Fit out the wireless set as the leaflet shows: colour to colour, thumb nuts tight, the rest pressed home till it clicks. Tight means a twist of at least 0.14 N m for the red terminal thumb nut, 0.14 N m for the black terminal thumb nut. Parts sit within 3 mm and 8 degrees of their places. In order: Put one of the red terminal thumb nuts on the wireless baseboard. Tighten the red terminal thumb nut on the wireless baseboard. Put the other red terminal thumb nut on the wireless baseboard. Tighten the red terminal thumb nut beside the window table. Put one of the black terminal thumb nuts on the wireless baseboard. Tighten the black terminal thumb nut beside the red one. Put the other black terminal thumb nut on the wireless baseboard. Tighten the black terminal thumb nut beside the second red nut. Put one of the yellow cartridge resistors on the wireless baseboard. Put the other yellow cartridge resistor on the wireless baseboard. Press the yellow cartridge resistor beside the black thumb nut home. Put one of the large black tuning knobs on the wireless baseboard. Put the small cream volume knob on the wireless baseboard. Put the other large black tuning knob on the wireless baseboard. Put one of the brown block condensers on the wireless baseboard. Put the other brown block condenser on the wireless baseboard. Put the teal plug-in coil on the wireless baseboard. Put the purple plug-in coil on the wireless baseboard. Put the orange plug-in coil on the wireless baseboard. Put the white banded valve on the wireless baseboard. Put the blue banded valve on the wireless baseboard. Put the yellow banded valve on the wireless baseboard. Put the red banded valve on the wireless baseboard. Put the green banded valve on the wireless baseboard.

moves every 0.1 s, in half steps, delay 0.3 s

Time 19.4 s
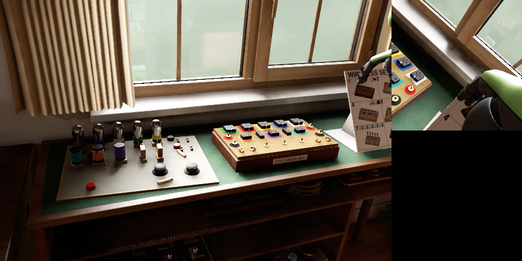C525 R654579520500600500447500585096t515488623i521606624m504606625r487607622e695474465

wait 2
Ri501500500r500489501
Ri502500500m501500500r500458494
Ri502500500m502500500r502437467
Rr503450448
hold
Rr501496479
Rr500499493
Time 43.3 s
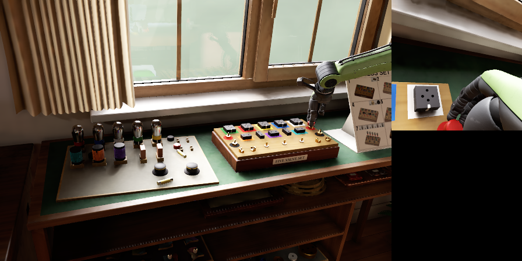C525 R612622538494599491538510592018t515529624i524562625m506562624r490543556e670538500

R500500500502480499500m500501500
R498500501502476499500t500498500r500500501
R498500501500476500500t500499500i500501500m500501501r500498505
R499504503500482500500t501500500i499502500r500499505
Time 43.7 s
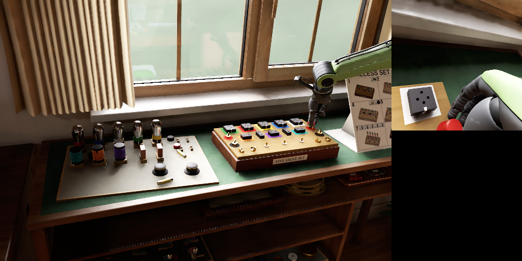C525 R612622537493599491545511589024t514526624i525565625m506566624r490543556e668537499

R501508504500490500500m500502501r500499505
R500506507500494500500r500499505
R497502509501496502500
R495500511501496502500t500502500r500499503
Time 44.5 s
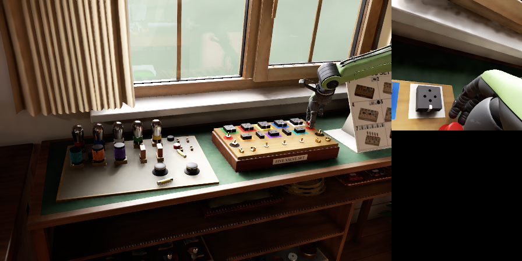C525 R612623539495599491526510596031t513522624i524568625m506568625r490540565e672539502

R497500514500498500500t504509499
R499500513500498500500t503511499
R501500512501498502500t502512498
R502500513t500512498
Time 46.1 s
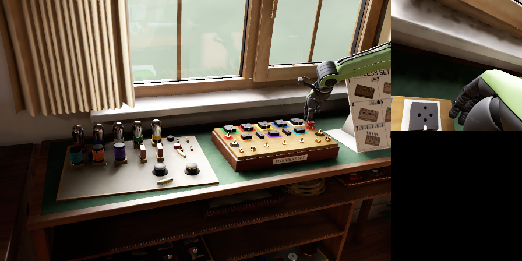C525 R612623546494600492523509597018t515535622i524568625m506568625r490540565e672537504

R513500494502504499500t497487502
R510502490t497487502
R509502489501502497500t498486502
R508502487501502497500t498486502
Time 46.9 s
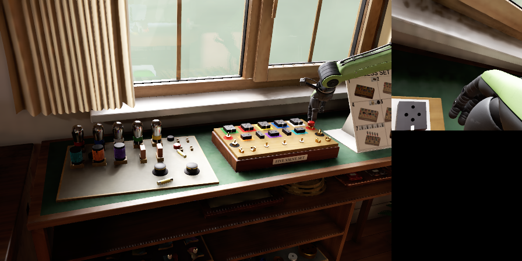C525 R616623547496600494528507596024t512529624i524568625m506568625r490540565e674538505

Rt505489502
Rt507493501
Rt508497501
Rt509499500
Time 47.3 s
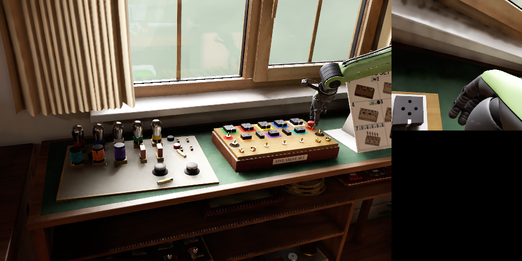C525 R617623545497600495529506596032t509521624i524568625m506568625r490540565e676540505

R495498496500502500500t510500500
R495498493t510502500
R496498491t510502501
R495498489t510502501
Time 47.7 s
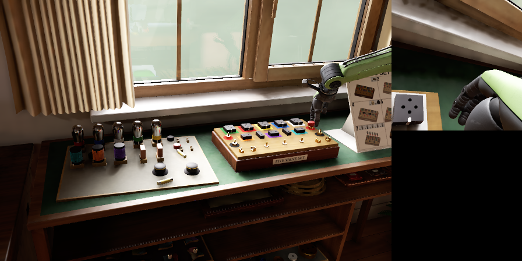C525 R618623545497600495528506596035t510518625i524568625m506568625r490540565e676540505

R495498489498504501500t510502500
R495500489t509501500
R493500490t509500500
R490498490
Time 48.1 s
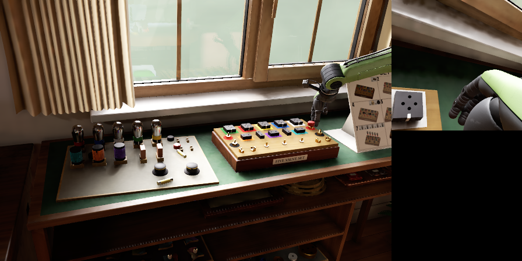C525 R618623543497600495529506596030t513523625i524568625m506568625r490540565e677540505

R490498490
R489498491
R487498492498500501500t507496501
R485498493
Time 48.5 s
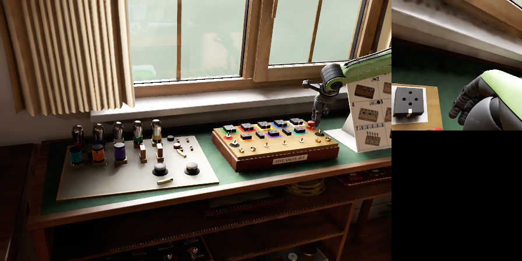C525 R618623542497600494530506595025t515527624i524568625m506568625r490540565e677541504

R487498495499500503500
R488498496499500503500
R487498499t506502500
R487498499498500501500
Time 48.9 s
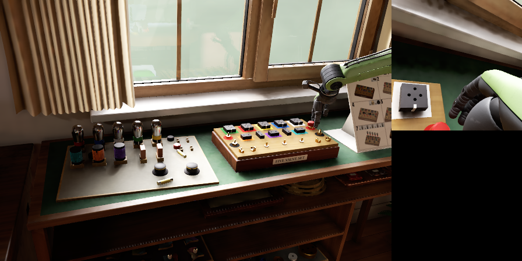C525 R617623540497600493530507595029t515523625i524568625m506568625r490540565e676541503

R488500501498500501500t504505499
R489500502499498503500t503506499
R489498502499498503500t503507498
R492498506498498501500t502507498
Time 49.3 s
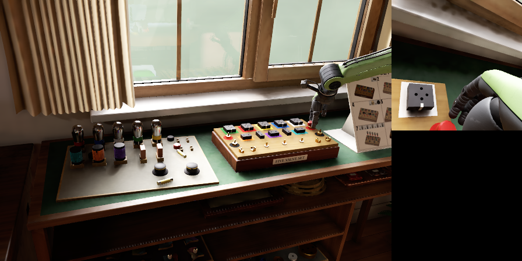C525 R615623539496600492529509595032t518520625i524568625m506568625r490540565e675540502

R490498507498498501500t502508498
R491498508499498503500t501508499
R492498510499498503500t501509499
R495498511500498500500t500509499
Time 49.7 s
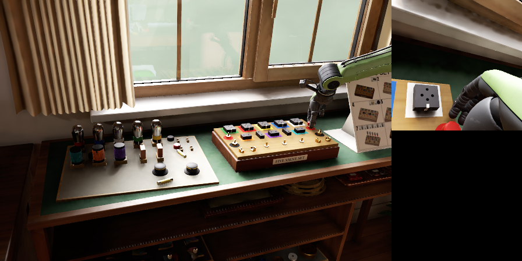C525 R613623539495599491527510596031t518521625i524568625m506568625r490540565e673539502

R495498511500496500500t500510498
R496500512t499511498
R497500514501498502500t499512498
R500498514501498502500t498512498
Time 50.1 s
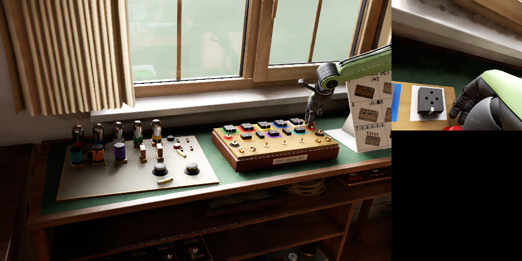C525 R611623540494599490525511596031t518522625i524568625m506568625r490540565e672538502

R503498515t498512498
R506500515t496511497
R507500514502498499500
R508500512t494509498
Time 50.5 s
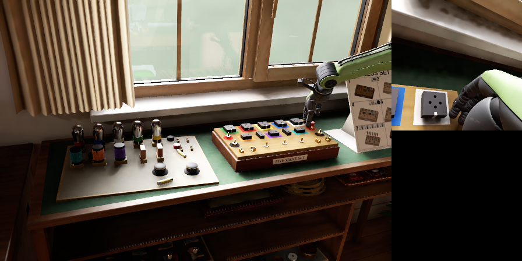C525 R610623541493599490522511597029t518524625i524568625m506568625r490540565e671538502

R511500509t492506498
R513502508502500499500t491502499
R512502506t491498500
R511502502502502499500t492495501
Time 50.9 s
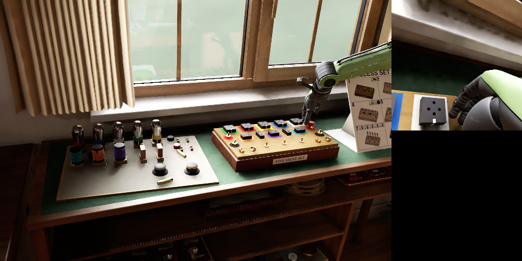C525 R610623544493599491522510597021t520531623i524568625m506568625r490540565e671537503

R510502500t493492502
R510502500501502497500t494490502
R512502499501502497500t495489502
R512502496502502499500t496488502
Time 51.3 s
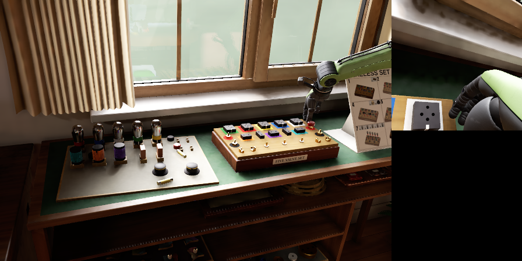C525 R612623546494599492523509597017t515536622i524568625m506568625r490540565e671537504

R511502495502502499500t497487502
R513502494501502497500t497487502
R512502492501504497500t497486501
R510502490t498486501
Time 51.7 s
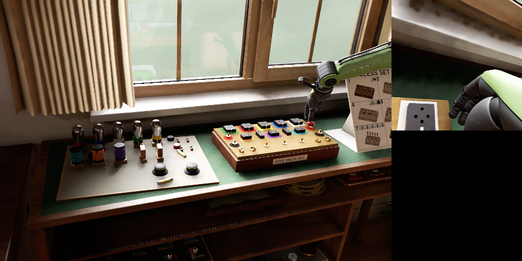C525 R613623547495600493525508597020t513532623i524568625m506568625r490540565e672537504

R509502489502502499500t498485501
R510500486502502499500t499485502
R507500483t499485502
R503500483500502500500t501486501
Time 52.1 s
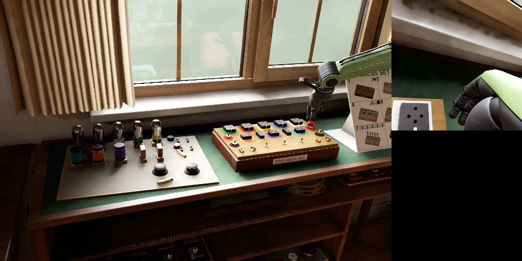C525 R615623547496600494527507596023t513529623i524568625m506568625r490540565e673538505

R501502484500502500500t503487501
Rt505489501
R498500494t506493501
Rt508496501
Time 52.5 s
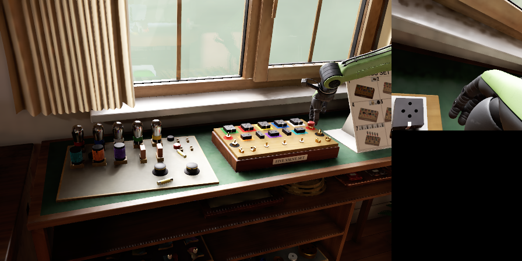C525 R617623545497600495529506596029t510524624i524568625m506568625r490540565e675539505

Rt508498501
Rt509500501
R495498493500502500500t509501500
R496498491t510502500
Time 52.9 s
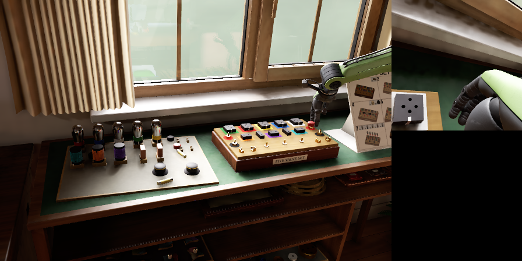C525 R618623545497600495529506596035t510518625i524568625m506568625r490540565e676540505

R495498489t510502500
R495498489t509501500
R495498489498502501500t509500500
R492498488
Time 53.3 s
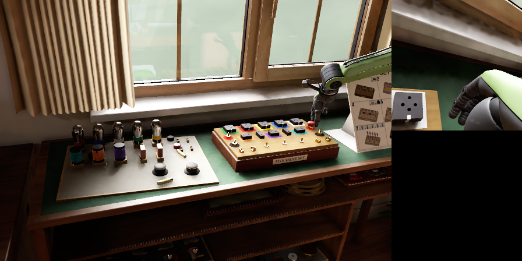C525 R618623544497600495529506595031t513521625i524568625m506568625r490540565e676540504

R490498490498502501500t507498501
R488498489
R488498489
R487498492t507496501
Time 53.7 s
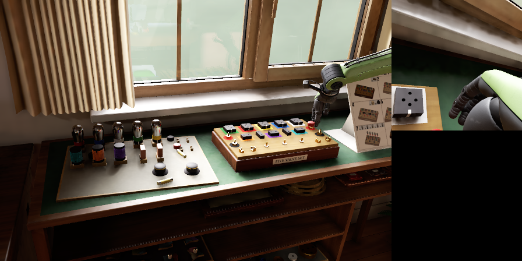C525 R618623542497600494530506595026t516526624i524568625m506568625r490540565e677541504

R487498495499500503500
R485498496
R485498496498500501500t507500500
R486498497498500501500
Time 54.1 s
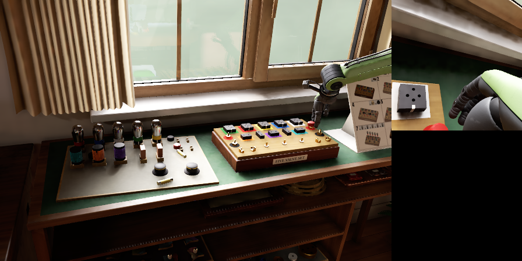C525 R618623540497600494530507595028t515525625i524568625m506568625r490540565e676541503

R488498501498500501500t505503499
R489500502499498503500t504505499
R489498502499498503500t503506499
R491498504498498501500t502507499
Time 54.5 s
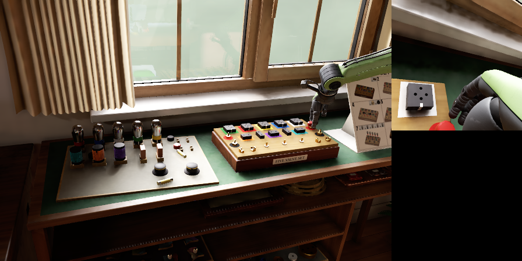C525 R615623539496600492529508595032t517520625i524568625m506568625r490540565e675540502

R489498505498498501500t501508499
R490500507499498503500t501508499
R493500507499498503500t501509498
R494498509t500509498
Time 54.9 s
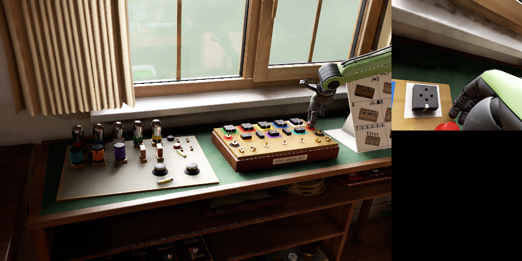C525 R613623539496600491527510596032t518521625i524568625m506568625r490540565e673539502

R495498511500496500500t500510498
R496498512501496502500
R497498514501498502500t500511498
R500498514500498500500t499511498
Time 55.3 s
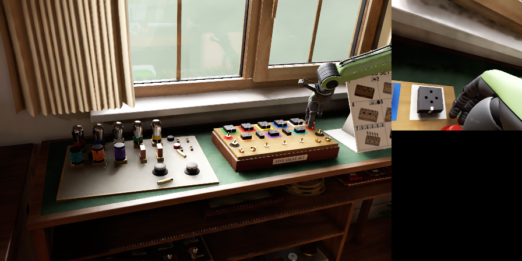C525 R612623540494599490526511596031t517522625i524568625m506568625r490540565e672539502

R500500514500498500500t498512498
R503500515t497512498
R507498514t496512498
R509498513502498499500t495511498
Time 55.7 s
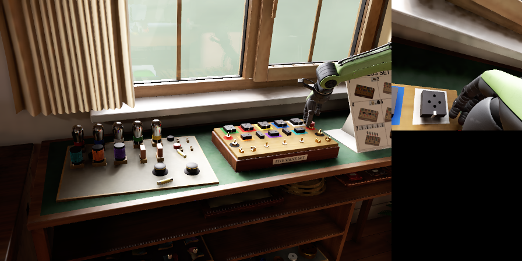C525 R610623541494599490523511597030t518522625i524568625m506568625r490540565e671538502

R511500512t493509498
R511502509502500499500t492505498
R512502506t491502498
R511500505502502499500t490499499
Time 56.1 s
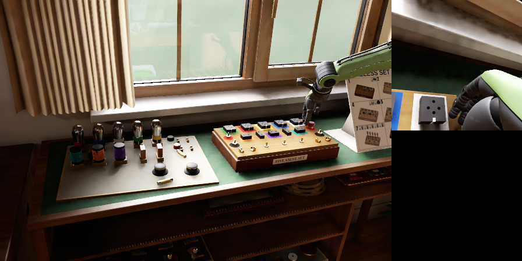C525 R610623543494599491522510597023t520530624i524568625m506568625r490540565e671537503

R509500503t492494501
R508502502502502499500t494491502
R509502499t497490502
R510502498501502497500t498489502
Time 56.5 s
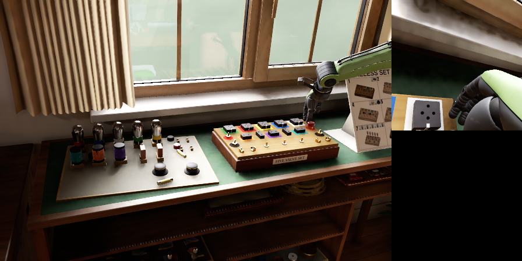C525 R612623546494599492523510597016t514536622i524568625m506568625r490540565e671537504

R512500496501502497500t499488502
R511500495502502499500t498487502
R511502495502502499500t498487502
R510502493501504497500t498486502
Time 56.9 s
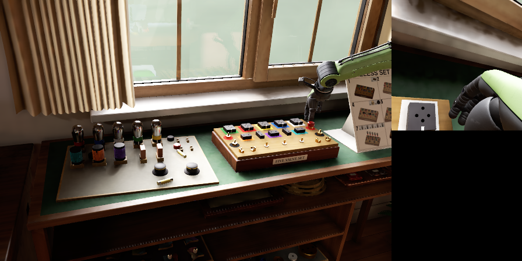C525 R613623547495600493524509597020t513533623i524568625m506568625r490540565e672537504

R510502490t498486502
R508502487502502499500t499486501
R509502484502502499500
R507502483t498485501
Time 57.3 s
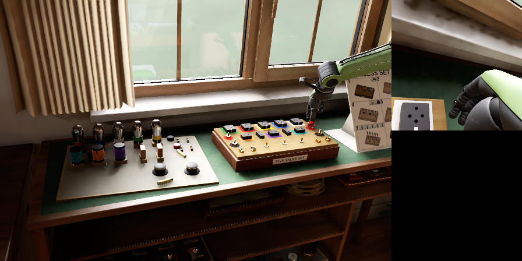C525 R615623547496600494527507596024t514529624i524568625m506568625r490540565e673538504

R506502484502502499500
R505502482t497483502
hold
R499500488500500500500t501484502
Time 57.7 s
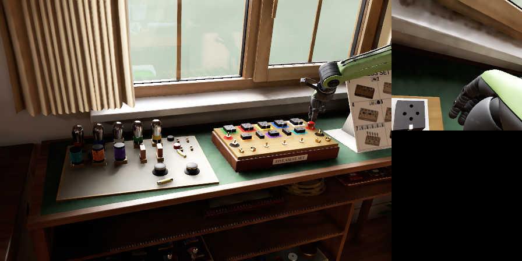C525 R617623546496600495529506596024t515529623i524568625m506568625r490540565e675539505

hold
Rt505492500
Rt506497500
R495498493t507500500
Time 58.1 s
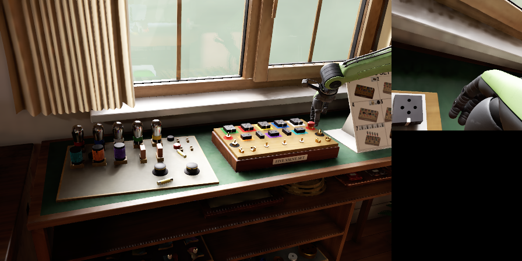C525 R618623545497600495529506595033t510520625i524568625m506568625r490540565e676540505

R498498489t507502500
R497498485500502500500t508503500
R496498483t507502500
R495498482498504501500t506502501
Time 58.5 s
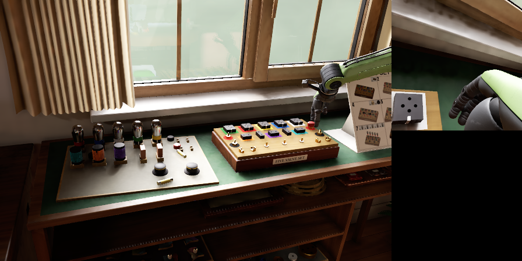C525 R618623544497600495529506595036t511517625i524568625m506568625r490540565e676540505

R492500478t506500501
R487500477496502501500t505499501
R482500481496500501500t504500500
R476500487495496503500t502501500
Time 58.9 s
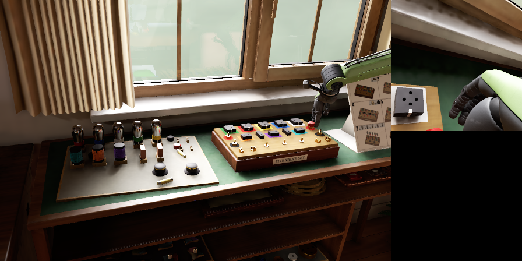C525 R618623541497600495531506595029t515524624i524568625m506568625r490540565e677541504

R475500495495492503500t499502499
R483496500498484501500t496502499
R490490500502470499500
R499492498504448499500r500500501
